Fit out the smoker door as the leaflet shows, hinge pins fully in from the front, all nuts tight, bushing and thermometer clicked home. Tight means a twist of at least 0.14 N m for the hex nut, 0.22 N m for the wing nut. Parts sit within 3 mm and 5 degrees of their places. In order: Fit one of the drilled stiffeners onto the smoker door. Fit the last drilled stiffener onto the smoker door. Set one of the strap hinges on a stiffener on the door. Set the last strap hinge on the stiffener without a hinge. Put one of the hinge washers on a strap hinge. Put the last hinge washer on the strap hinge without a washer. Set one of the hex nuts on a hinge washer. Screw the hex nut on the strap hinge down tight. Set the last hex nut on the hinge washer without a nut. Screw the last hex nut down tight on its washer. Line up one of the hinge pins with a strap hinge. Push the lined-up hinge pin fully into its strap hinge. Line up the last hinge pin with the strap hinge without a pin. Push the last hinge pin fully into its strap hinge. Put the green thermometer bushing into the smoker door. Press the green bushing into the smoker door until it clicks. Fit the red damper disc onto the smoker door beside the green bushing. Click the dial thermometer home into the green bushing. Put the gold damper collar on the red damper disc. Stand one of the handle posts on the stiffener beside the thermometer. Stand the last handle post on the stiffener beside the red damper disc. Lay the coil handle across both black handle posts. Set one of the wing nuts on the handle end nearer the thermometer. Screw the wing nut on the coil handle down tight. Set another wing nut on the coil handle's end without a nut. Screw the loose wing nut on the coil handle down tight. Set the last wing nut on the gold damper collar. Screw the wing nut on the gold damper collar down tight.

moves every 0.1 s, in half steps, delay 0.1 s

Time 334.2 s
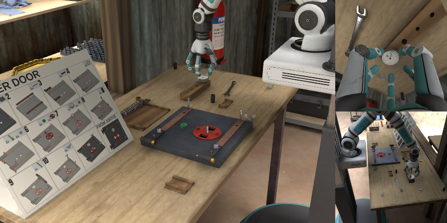C526 R531652669500600500426500568066t500459647i539488647m524533646r476533647l461488647e578510626

R506536503
R502528500
R502520498
R502514500
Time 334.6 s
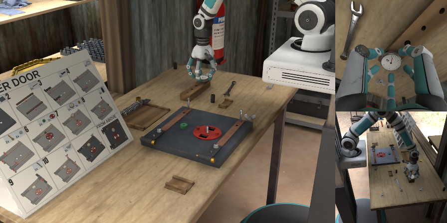C526 R531659670500600500427500568066t500459647i539488647m524533646r476533647l461488647e575514629

R502506500
hold
hold
hold
Rt500503500i498500500m499499500r501498500l502501500
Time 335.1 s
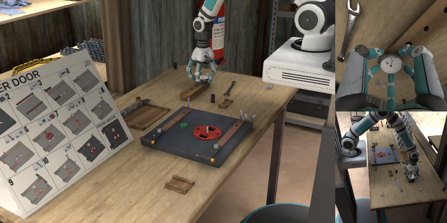C526 R531661670500600500427500568066t500459647i539488647m524533646r476533647l461488647e574515630

Rt500506500i495501500m497497500r503495500l505502500
Rl505502500
Rt500506500i495502500m497496501r504495500l505501500
Rt500506500i495502500m498496501r504495500l506501500
Rt500503500i495502500m497496500l506501500
